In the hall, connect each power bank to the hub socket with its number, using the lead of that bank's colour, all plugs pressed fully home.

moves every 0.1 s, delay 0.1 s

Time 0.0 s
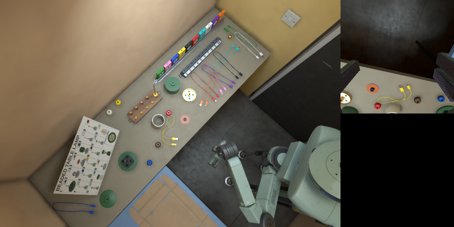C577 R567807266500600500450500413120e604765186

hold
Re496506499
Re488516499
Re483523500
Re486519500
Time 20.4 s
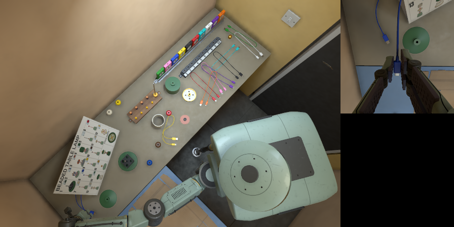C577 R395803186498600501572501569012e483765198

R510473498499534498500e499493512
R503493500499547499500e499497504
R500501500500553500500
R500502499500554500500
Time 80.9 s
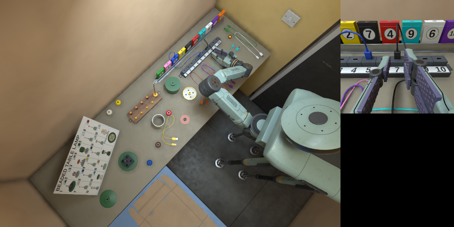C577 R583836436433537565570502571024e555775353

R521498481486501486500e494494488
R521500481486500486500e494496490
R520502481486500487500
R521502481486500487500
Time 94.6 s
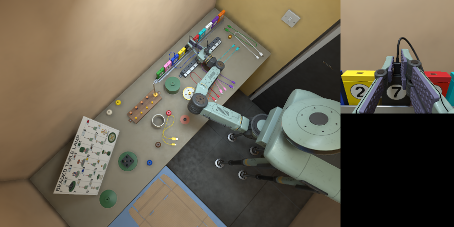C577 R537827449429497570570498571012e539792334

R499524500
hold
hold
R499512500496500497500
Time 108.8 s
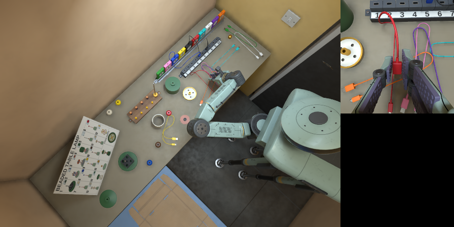C577 R570830392457581541571501571016e537774299

R496492525513500513500
R495493526513500513500e499505525
R494495526513500513500e497516527
R493497525513499513500e499513527
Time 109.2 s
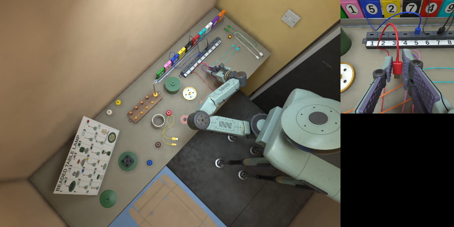C577 R568826403443560556570501571016e537776310

R491499524514499513500
R490501524514500513500
R487505522513500513500
R485508519513500513500
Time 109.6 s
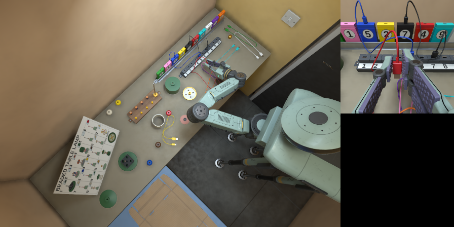C577 R564826413434539564570500572016e538778318

R484511517513500513500
R484512515512500512500
R485512514508500508500
R486512513
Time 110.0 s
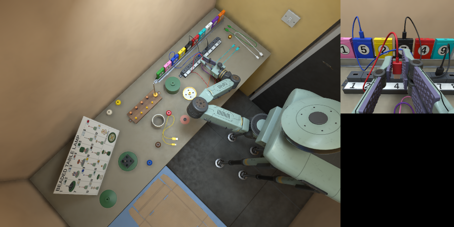C577 R557831422428511569569500572016e538785328

R486512513
R487513513
R490512510
R494509505
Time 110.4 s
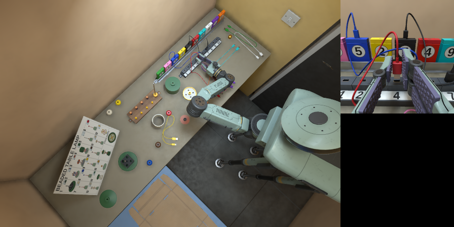C577 R551837427428509569569500572016e538789329

R497505502
hold
hold
hold
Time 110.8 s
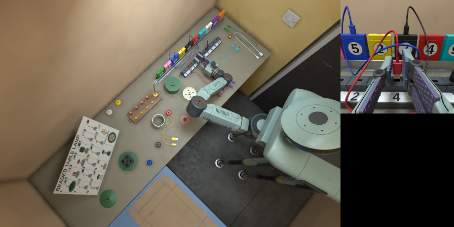C577 R550839428428509569569500572016e538790329

hold
R501500499501501501500
R501502499
R500504499501500501500
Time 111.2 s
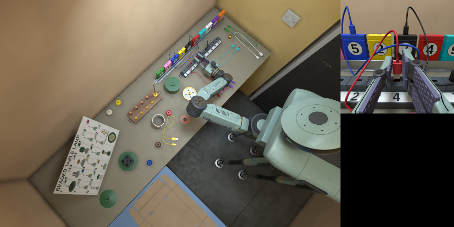C577 R550839428429508570570499571016e538790329

R500506500
R500505500
R499503500
R499505499
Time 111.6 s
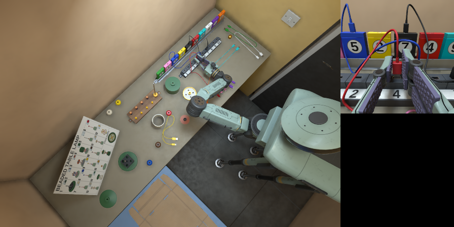C577 R550840428429507570570499572016e538791330

R500510499499500499500e501501503
R500513500498500499500e501502504
R500516500497500498500
R500518500497500497500
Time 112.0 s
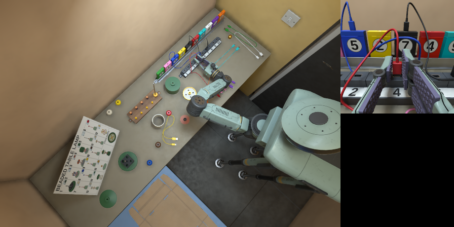C577 R550842428429506570570500572016e538792331

R500521500496500496500
R500521500
hold
R500519500
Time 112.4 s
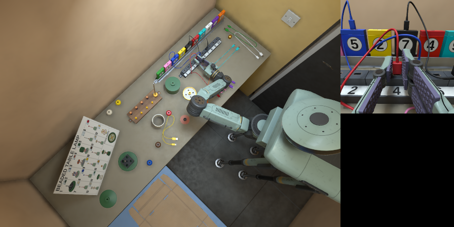C577 R550843428428505570570499572016e538794331

hold
hold
hold
hold
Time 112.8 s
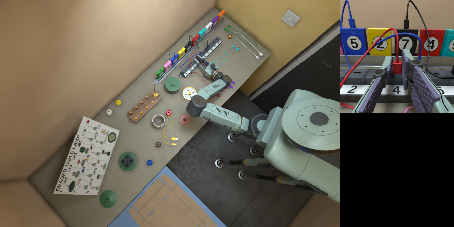C577 R550843428428505570570499572016e538794331

hold
hold
R500508500496500498500
R500500500498500499500
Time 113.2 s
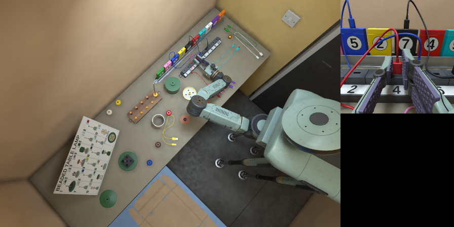C577 R550843428428505570570499572016e538794331

R500498500
hold
hold
hold
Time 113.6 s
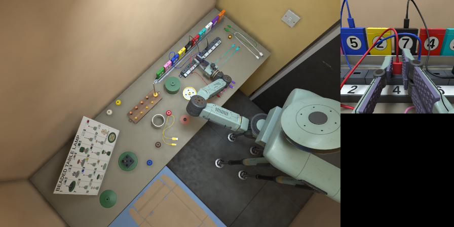C577 R550843428428507569570500572016e538793331

hold
hold
hold
hold
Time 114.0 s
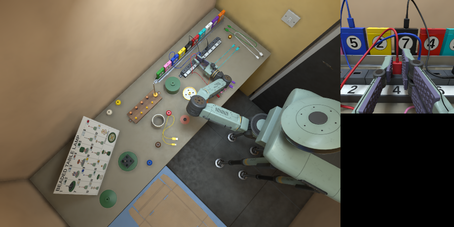C577 R550843428428508569570500572016e538792331

hold
hold
hold
hold
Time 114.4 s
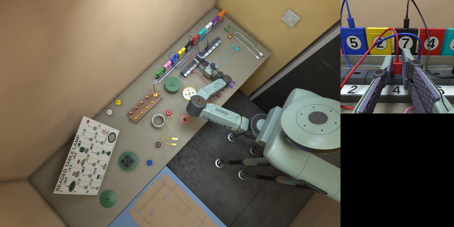C577 R550843428428508569570499572016e538792331

R500498499500500501511
hold
hold
hold
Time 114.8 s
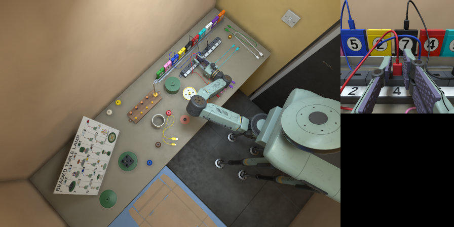C577 R550842428428507569570500572023e538792331

R501501499
R509498492
R518495483500500499500
R519492482495500495500
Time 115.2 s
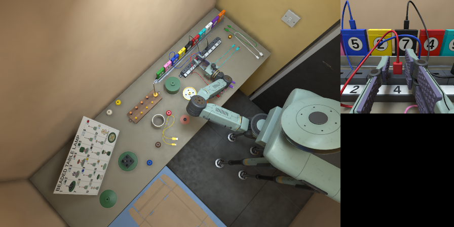C577 R553842425428507570570500572027e538792330

R515490485488500492500
R513489486485501490500e501476485
R514490486485501489500
R514492484485501489500
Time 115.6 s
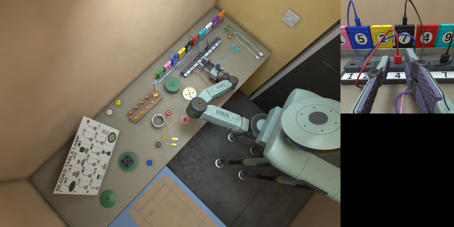C577 R560837418431528567570503571027e538783324

R514496483486501489500
R514498482486501489500
R515499482485501489500
R514501482485501490500
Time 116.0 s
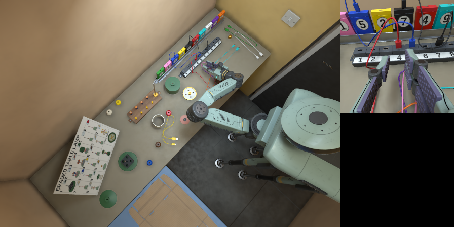C577 R566835410439553559572507569027e538777317

R513502481486502489500
R513502480486502489500
R514502481486502489500
R513503481486502488500
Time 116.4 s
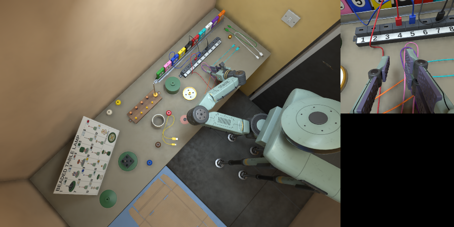C577 R572836402451573547576510564027e537776312

R513503481485502488500
R513503480485502488500
R514503480486502488500e499502495
R514503480486503488500
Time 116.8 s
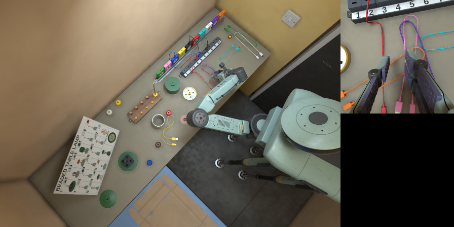C577 R578837393467589531580509559027e537777308

R513503481486503488500
R513504481487502488500
R513503480487502488500
R514502480487503487500
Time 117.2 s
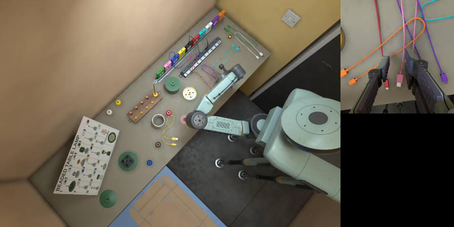C577 R584838384485598513584506555027e535781307

R514502481487503488500e498509501
R511503484489502490500e499506501
R508502488492502492500
R504501494496501496500
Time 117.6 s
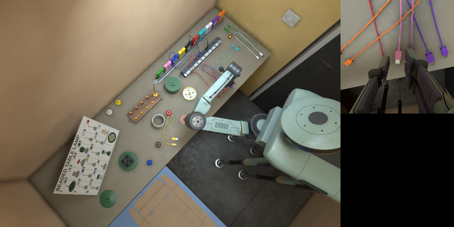C577 R590839377502600496586500550027e534785307

hold
hold
R498516505500504500497
R495532510500507500500
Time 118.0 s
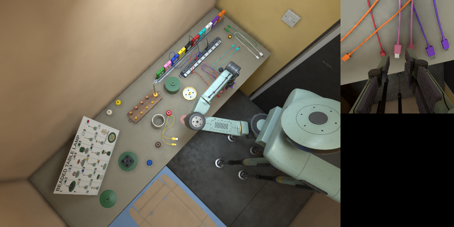C577 R591839376504600493587500550027e534785307

R496533508500505500500e498515506
R499523503500502500500
R500513500
R500507500501500500492
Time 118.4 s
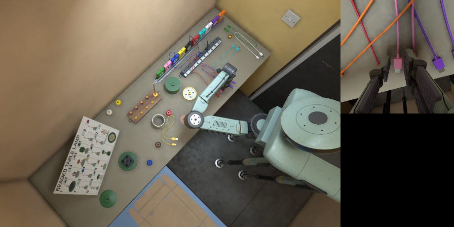C577 R589852379504600492590500543024e534792310

R500503500
R501502500
R501504500
R501508500
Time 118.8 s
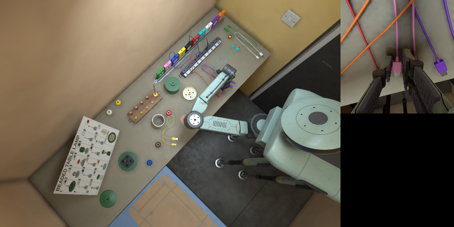C577 R589853379504600493590499544017e533793310

hold
R501508500499500500491
R501507500499500500491
R501506500500500500491
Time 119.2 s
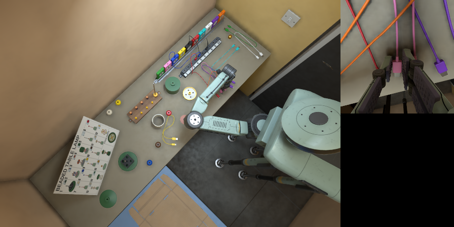C577 R589853379503600493590500544017e533793311

R501505500
hold
hold
hold
